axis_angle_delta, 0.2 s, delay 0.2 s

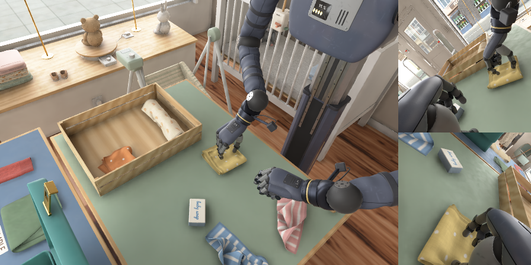R 355 -77 823, 0 0 -100, 99 -13 0, 27, tips 15 18 124, 15 76 125, 6 44 74, -10 40 66, -22 39 60. L 426 136 918, 9 -36 -93, -24 90 -37, 29, tips 15 -16 124, 15 -78 125, 6 -44 74, -10 -40 65, -21 -39 60. Base. Camera 872 328 1604, -46 -51 -72, -76 65 3

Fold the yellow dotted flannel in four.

right position: 0.0 0.0 -0.5; gripper: 2.7; thumb: 0.0 0.0 0.0; index: 0.0 0.0 0.0; middle: 0.0 0.0 0.0; little: 0.0 0.0 0.0
left position: 0.0 0.0 0.0; gripper: 3.0; thumb: 0.0 0.1 0.0; index: 0.0 0.1 0.0; middle: 0.0 0.0 0.0; ring: 0.0 0.0 0.0; little: 0.0 0.0 0.0
base: 0.0 0.0 0.0
